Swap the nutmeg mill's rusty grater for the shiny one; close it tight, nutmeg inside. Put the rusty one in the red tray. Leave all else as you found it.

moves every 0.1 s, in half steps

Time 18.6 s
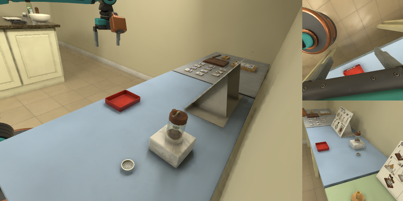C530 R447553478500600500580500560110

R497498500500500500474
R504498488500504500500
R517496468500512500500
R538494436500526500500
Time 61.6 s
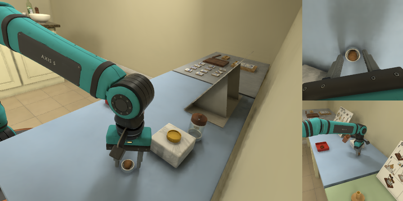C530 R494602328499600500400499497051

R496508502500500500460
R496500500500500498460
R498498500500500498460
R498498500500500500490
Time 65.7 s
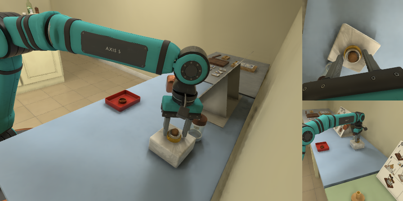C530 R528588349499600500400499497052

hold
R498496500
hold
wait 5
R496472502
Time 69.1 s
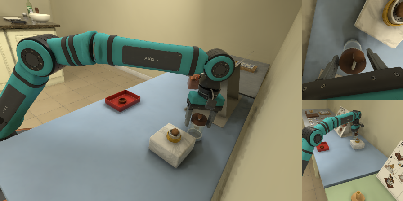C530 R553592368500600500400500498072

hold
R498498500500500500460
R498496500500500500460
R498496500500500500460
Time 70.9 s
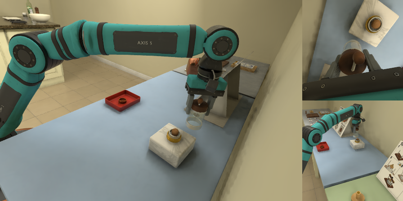C530 R546573362500600500400500498055

R392434422
R409464434
R433488453
R461500473
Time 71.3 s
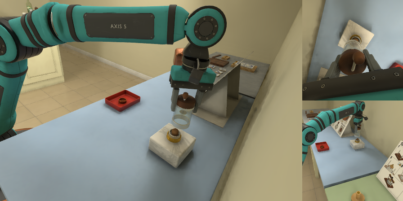C530 R531565351500600500400500498055

R480502488
R490498496
hold
hold
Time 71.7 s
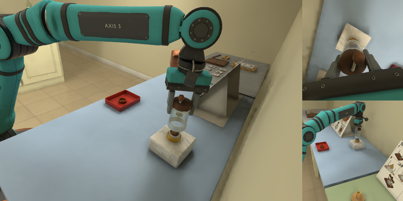C530 R529566349500600500400500498055

hold
R496510500
R496524500
R496542500
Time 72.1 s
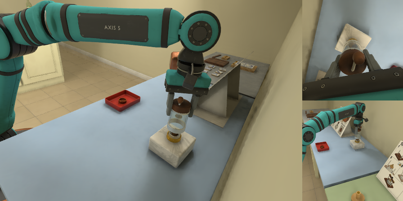C530 R528569349500600500400500498055

R496550500
R496544500
R496532500
R496516502
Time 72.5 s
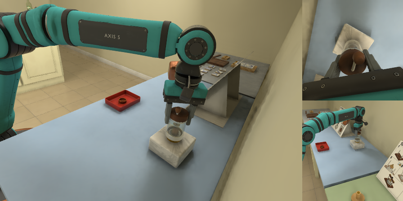C530 R528575349500600500400500498055

hold
hold
hold
R496500500500546500500
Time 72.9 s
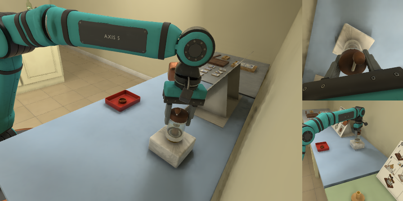C530 R528576349500600500400500498055

R496500500500592500500
R496500500500630500500
R496500501500644500500
R496500500500648500500
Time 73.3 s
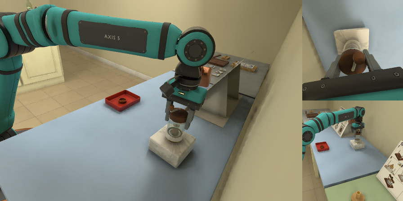C530 R528576349500600500421500561055

R497500499500648500500
R497498500500648500500
R496498499500648500500
R496498500500650500500
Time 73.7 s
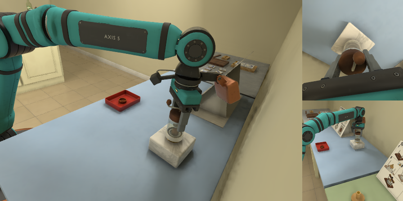C530 R528576349500600500491500600055

R496498501500650500500
R496498500500648500500
R496498501500648500500
R496498502500648500500
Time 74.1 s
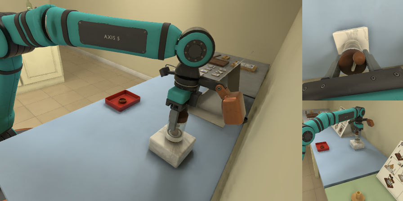C530 R528577349500600500567500574055

R496498501500648500500
R497498500500648500500
R497498501500648500500
R497498501500648500500
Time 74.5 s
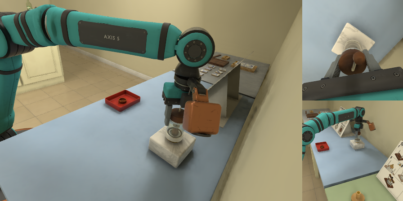C530 R528577349500600500600500501055

R498498502500648500500
R498498500500648500500
R498496501500646500500
R498496501500646500500
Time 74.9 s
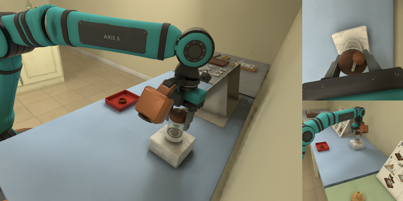C530 R528577349500600500569500427055

R497496500500646500500
R497496500500640500500
R497496501500604500500
R498496499500562500540
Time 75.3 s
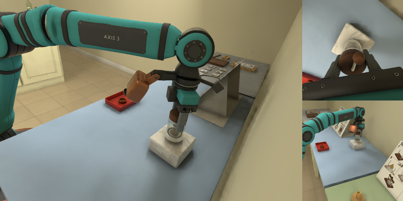C530 R528577349500600500505500400055

R498496500500528500540
R498498500500510500538
hold
hold
hold
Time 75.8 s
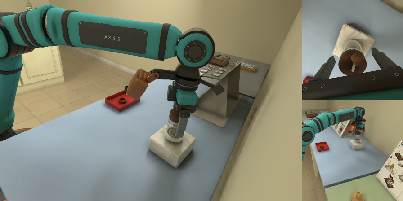C530 R528577349500600500498500400097

hold
hold
R496496500500456500500
R496496500500410500500
R496496500500374500500
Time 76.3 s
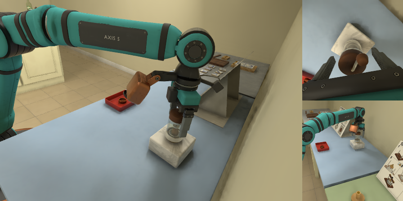C530 R528577349500600500525500403097

R498496502500360500500
R497496501500358500500
R497496501500356500500
R497496500499356499500
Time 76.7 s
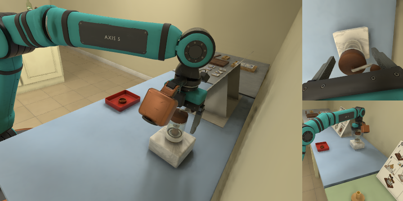C530 R528577349499600500586501449097

R498496501500356497500
R498496501499356498500
R496496501500358498500
R496496500500358498500
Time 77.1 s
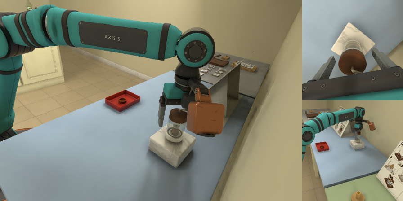C530 R528577349500600500596500527097

R496496501500358500500
R497496501500356500500
R497496501500356500500
R497496500501356499500
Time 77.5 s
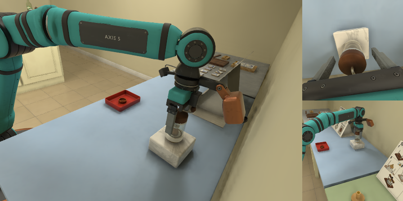C530 R528577349499600500548501588097

R497496499502356499500
R497496499502356499500
R498498500502354500500
R498496500500354500500
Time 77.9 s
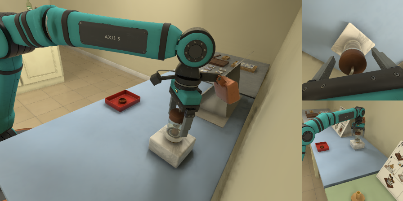C530 R528577349500600500470500595097

R498496502500354500500
R497496501500354500500
R497496500502356501500
R497496500501356501500
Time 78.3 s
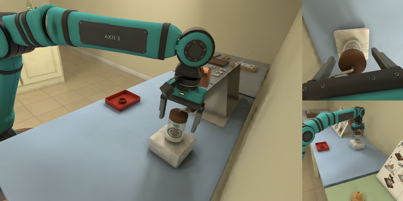C530 R528577349500600500410500544097

R497496499503354501500
R496496500502352499500
R496496501500352500500
R496496500500354500500
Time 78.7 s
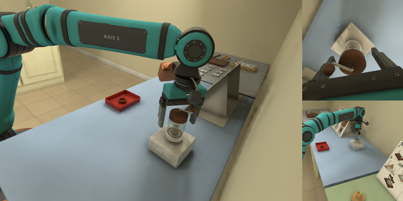C530 R528576349500600500404500474097

R498498501500358500500
R497498501500364500500
R497498500500396500500
R497496500498436501460
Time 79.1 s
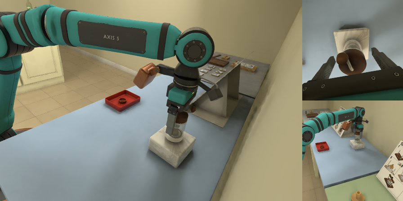C530 R528577349500600500452500412097

R498496501498470501460
R498496501498490501460
R496496502500498500460
R496496502500500500490
R496496502500500500490
R496496502500506500490
